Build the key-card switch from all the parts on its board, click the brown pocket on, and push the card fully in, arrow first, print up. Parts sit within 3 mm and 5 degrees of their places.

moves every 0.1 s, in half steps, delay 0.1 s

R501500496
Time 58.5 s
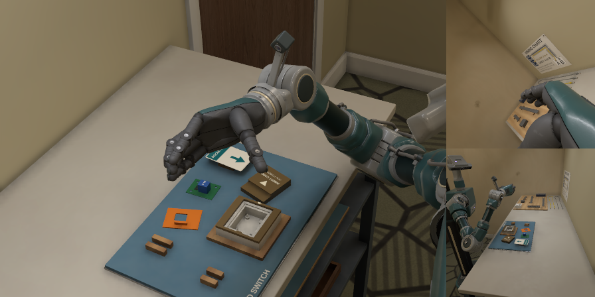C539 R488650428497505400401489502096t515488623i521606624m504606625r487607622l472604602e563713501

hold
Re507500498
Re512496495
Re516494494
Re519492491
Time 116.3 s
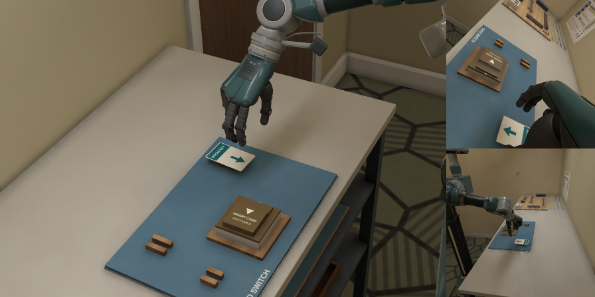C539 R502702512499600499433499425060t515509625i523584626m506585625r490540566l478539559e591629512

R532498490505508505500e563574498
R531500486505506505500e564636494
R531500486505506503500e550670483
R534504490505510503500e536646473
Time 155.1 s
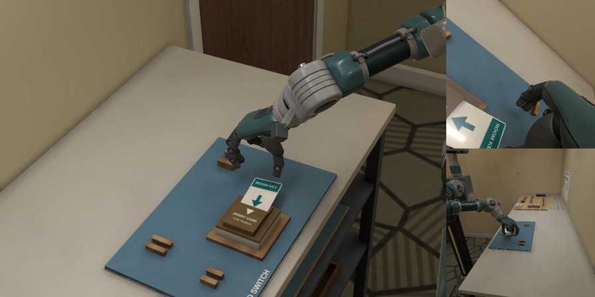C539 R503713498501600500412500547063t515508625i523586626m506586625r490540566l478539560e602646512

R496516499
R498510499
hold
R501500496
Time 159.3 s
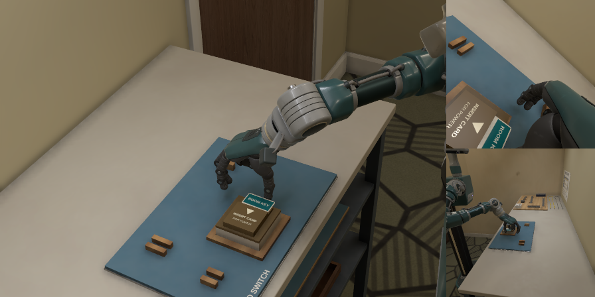C539 R498716486501600500411501546075t515501625i524592626m506592625r490540566l478539560e596668510

R515452523t500498500
R512436518500500500500
R507430514
R505434512
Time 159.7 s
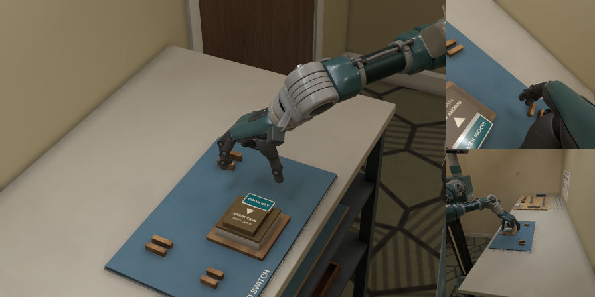C539 R501707491500600501411500546091t515494624i524599626m506599625r490540566l479539560e600655512

R504450509
R503468505
R502486501
hold
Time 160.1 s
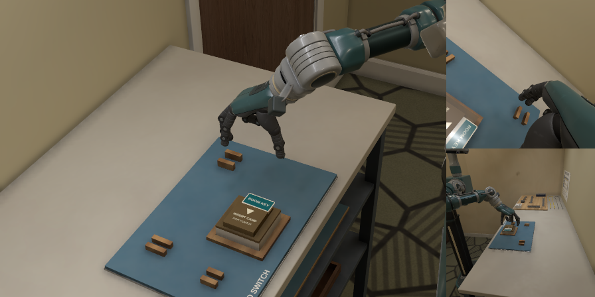C539 R502697493500600500411500546090t515494624i524599626m506599625r490540566l479539560e602646512

hold
hold
hold
hold
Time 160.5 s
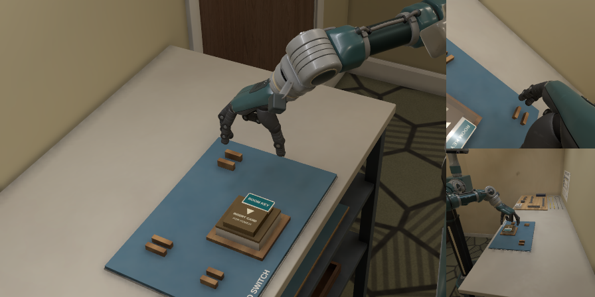C539 R502696494500600500411500546090t515494624i524599626m506599625r490540566l479539560e602646512

hold
hold
hold
hold
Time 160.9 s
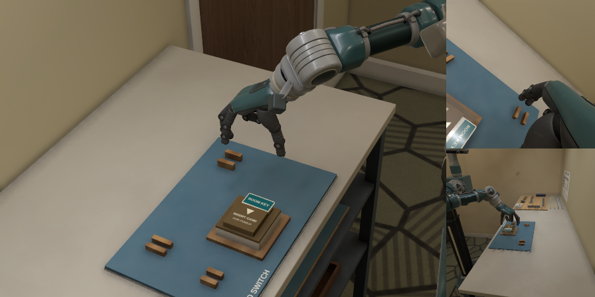C539 R502696494500600500411500546090t515494624i524599626m506599625r490540566l479539560e602646512

done
